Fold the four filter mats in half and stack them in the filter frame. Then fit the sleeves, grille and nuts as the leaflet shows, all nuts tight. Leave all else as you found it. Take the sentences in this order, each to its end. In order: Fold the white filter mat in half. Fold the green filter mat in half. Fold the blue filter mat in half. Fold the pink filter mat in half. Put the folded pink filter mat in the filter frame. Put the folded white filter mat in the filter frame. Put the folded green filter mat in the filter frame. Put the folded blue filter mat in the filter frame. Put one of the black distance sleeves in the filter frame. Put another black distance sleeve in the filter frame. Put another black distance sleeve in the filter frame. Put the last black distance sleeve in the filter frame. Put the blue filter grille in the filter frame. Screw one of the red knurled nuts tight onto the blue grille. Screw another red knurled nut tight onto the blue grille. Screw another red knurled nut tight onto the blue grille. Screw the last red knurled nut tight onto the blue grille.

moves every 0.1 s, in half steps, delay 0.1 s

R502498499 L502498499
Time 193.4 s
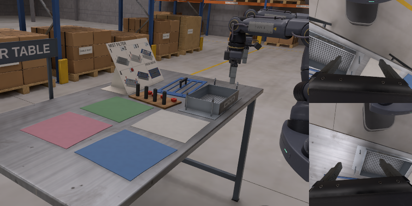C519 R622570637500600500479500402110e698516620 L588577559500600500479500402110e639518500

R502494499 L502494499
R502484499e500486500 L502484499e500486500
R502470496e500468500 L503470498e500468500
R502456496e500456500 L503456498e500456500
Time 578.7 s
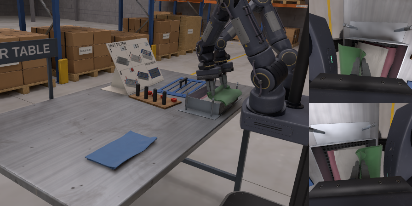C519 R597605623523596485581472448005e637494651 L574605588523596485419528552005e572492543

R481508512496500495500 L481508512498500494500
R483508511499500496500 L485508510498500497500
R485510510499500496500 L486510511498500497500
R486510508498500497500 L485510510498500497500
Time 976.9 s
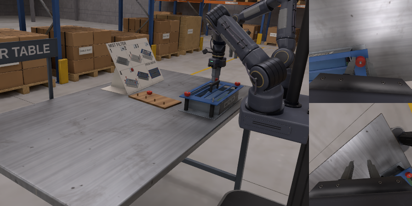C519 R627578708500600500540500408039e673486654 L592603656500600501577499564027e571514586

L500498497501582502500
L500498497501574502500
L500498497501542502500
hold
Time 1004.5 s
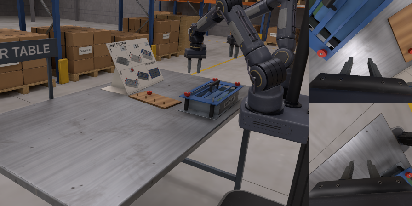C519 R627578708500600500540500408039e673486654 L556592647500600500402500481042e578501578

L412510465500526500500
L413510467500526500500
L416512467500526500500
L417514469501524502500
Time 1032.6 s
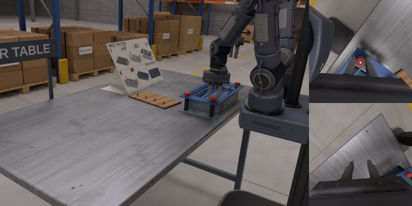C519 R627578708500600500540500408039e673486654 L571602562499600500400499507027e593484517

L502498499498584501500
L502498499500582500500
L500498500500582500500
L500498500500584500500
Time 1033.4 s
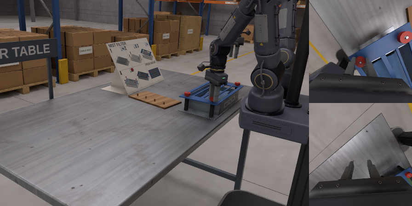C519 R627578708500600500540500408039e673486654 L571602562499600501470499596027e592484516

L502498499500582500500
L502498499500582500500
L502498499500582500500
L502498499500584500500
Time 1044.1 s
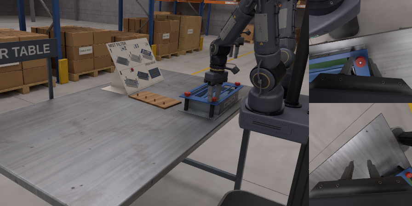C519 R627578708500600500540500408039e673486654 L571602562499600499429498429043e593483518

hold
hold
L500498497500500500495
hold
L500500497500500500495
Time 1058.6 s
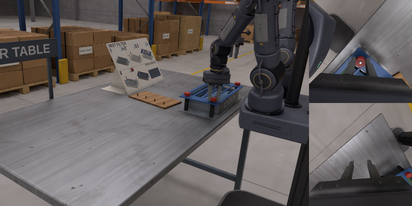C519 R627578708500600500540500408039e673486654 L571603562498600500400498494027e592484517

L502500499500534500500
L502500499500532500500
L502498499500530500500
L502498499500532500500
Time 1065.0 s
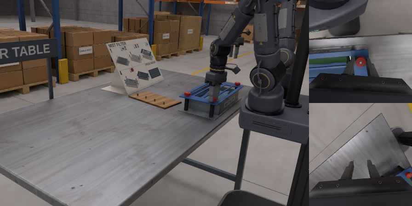C519 R627578708500600500540500408039e673486654 L571603563498600499434498425032e592483518

L502500499500500500495
hold
L502498499500500500495
hold
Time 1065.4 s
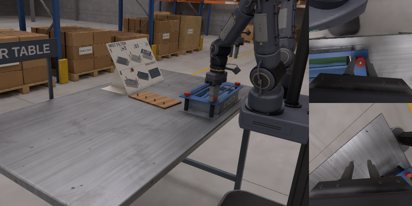C519 R627578708500600500540500408039e673486654 L571603562498600499434498425028e592483518

L502498499500500500495
L502498499500500500504
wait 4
L502498499500508500500
L502498499500536500500
L502498499499566498500
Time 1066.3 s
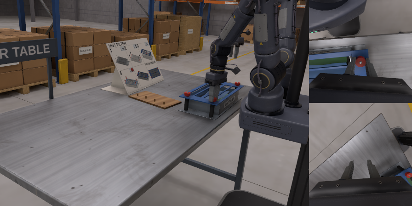C519 R627578708500600500540500408039e673486654 L571603562498600499430498428027e592483518

L502498499497582500500
L502498499497582500500
L502498499498582501500
L502498499498582501500
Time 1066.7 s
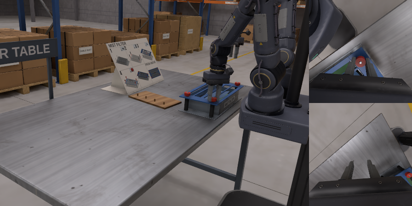C519 R627578708500600500540500408039e673486654 L571603562498600499403498477027e592484517

L502498499498584501500
L502498499498584501500
L502498499497584500500
L502498499497584500500
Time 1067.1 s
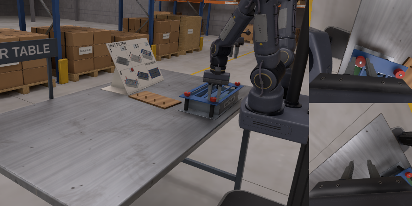C519 R627578708500600500540500408039e673486654 L571603563498600500407498536027e592484517

L502498499498582501500
L502498499500582500500
L502498499499584498500
L502498499497582500500
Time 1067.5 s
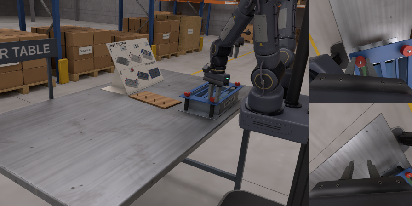C519 R627578708500600500540500408039e673486654 L571603562498600500443499582027e591484516

L502498499497584500500
L502498499498584501500
L502498499499582498500
L502498499497584500500
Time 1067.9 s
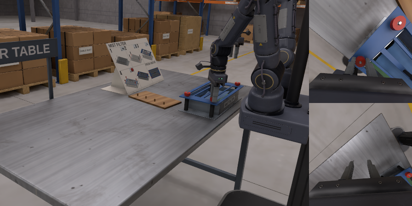C519 R627578708500600500540500408039e673486654 L571603562498600500500500600027e591484516

L502498499497582500500
L502500499498582501500
L502500499500574500500
L502498499500548500500
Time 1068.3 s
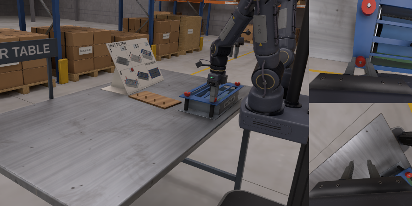C519 R627578708500600500540500408039e673486654 L571603562498600500556501583027e591485515

hold
hold
L502498499500500500515
hold
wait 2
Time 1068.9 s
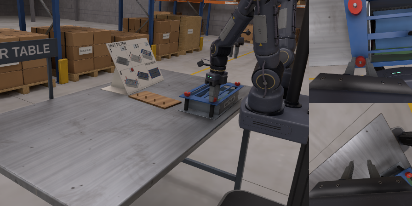C519 R627578708500600500540500408039e673486654 L571603562498600500567501574027e591485515

hold
hold
hold
L502500499500488500500
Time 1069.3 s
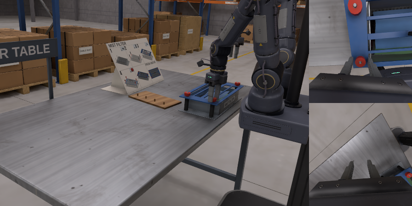C519 R627578708500600500540500408039e673486654 L571603563498600500567501574042e591485515

L502500499501446502500
L500500497503402500500
L502500496503380500500
L502498499503374500500
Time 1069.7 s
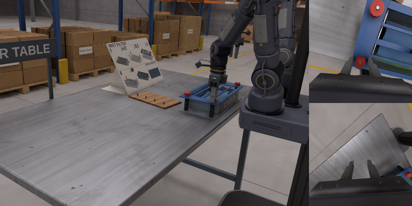C519 R627578708500600500540500408039e673486654 L571603562498600501526500597042e591484515

L502498499501374502500
L502500499501376502500
L500500497503374500500
L500500497503374500500
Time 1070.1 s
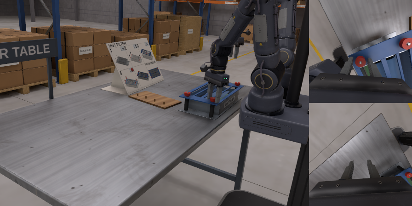C519 R627578708500600500540500408039e673486654 L571603562497600499440499580042e591484516

L502498499503376500500
L502498499501376502500
L502498499501376502500
L503500498503374500500
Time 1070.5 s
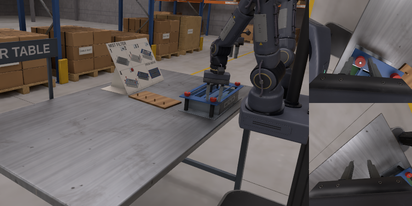C519 R627578708500600500540500408039e673486654 L571603562497600498400497503042e592484517

L503500498503376500500
L502500499503388500500
L500498500501428502500
L502498499
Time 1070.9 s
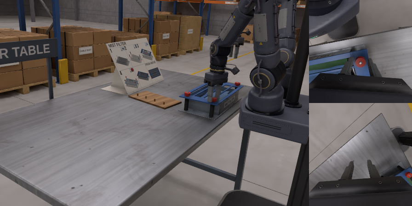C519 R627578708500600500540500408039e673486654 L571603562498600498430498429042e592484518

L500500497500496500500
hold
hold
L502498499500500500495
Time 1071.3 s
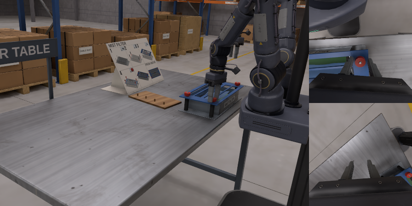C519 R627578708500600500540500408039e673486654 L571603562498600498433497425042e592484518

hold
L502498499500500500495
L502498499501500502495
hold
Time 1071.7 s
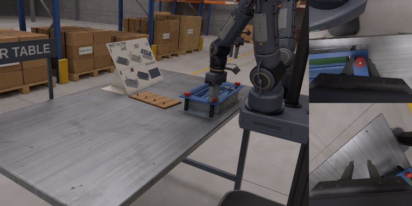C519 R627578708500600500540500408039e673486654 L571603562498600498434497425037e592484518

L503500498500500500495
L503500498500500500495
hold
L502500499500502500495
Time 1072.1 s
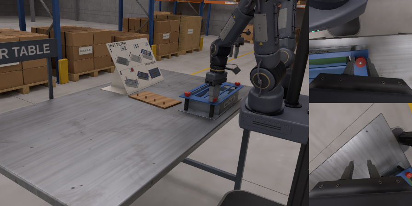C519 R627578708500600500540500408039e673486654 L571603562498600498434497425032e592483518

hold
L500500497500500500495
hold
L500500497500500500495
L502498499500500500504
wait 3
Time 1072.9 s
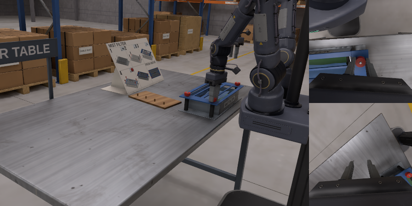C519 R627578708500600500540500408039e673486654 L571603562498600498433497426027e592484518

L502498499500508500500
L502498499500536500500
L500498497500566500500
L500498497497580500500
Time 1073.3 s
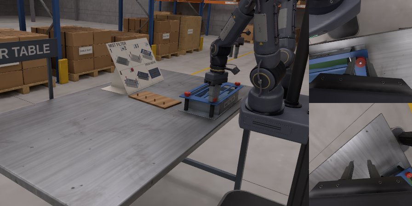C519 R627578708500600500540500408039e673486654 L571603562498600499422497438027e592484518

L500498497497582500500
L502498499497584500500
L502500499498582501500
L502500499498584501500
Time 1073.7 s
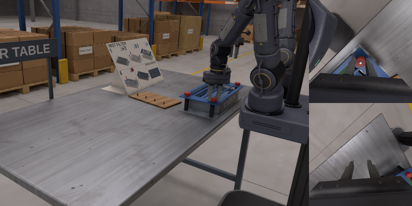C519 R627578708500600500540500408039e673486654 L571603562498600499400498492027e592484517

L502498499498584501500
L502498499497584500500
L502498499497584500500
L502498499498584501500
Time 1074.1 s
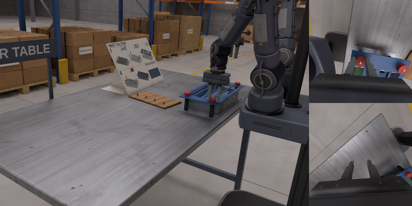C519 R627578708500600500540500408039e673486654 L571603562497600499413498550027e591484517

L502498499500582500500
L502498499499582498500
L502498499497582500500
L502498499497584500500
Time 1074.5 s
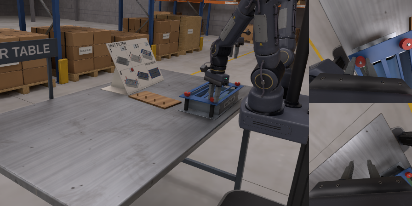C519 R627578708500600500540500408039e673486654 L571603562497600500456499590027e591484516

L502498499497584500500
L502498499499582498500
L502500499499582498500
L502500499497582500500
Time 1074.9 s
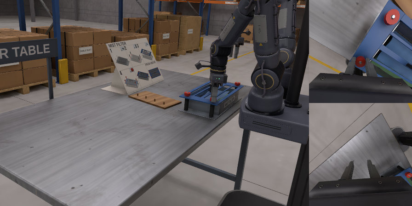C519 R627578708500600500540500408039e673486654 L571603562498600500515500599027e591484515

L502500499498584501500
L502498499498574501500
L502498499500546500500
L502498499500518500500
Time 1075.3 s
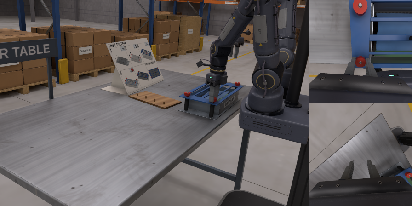C519 R627578708500600500540500408039e673486654 L571603563498600501564501577027e591485515

hold
hold
L502500499500500500515
hold
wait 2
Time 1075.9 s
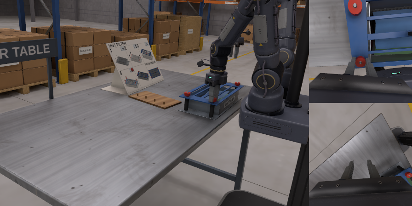C519 R627578708500600500540500408039e673486654 L571603563498600501567501574027e591485515

hold
hold
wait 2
L502498499500488500500
L502498499501446502500
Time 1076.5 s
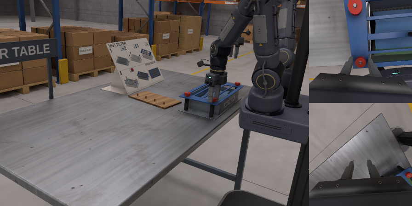C519 R627578708500600500540500408039e673486654 L571603563498600501567501574042e590485515

L500498497503402500500
L502500496503378500500
L502500499503374500500
L502498499501376502500
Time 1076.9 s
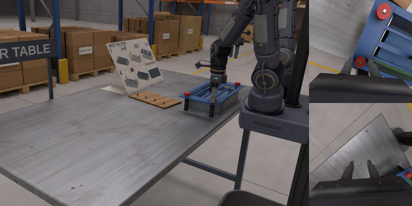C519 R627578708500600500540500408039e673486654 L571603562497600501514500599042e591484515

L502498499501376502500
L502500499503376500500
L502500496503378500500
L502498496503374500500
